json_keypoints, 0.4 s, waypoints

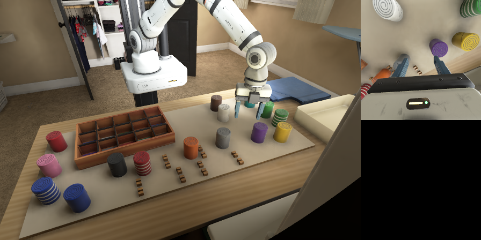R 644 250 135, -1 0 -100, 51 86 0, 68. Base. Camera 1115 -190 559, -76 27 -59, 36 93 -2
{"arm": {"points": [645.2, 249.4, 255.0, 621.8, 211.7, 135.2, 666.2, 287.4, 134.8]}, "base": [0.0, 0.0, 0.000]}

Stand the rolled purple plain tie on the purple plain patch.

{"arm": {"points": [667.6, 304.9, 225.6, 643.1, 269.0, 105.5, 692.2, 341.8, 105.8]}}
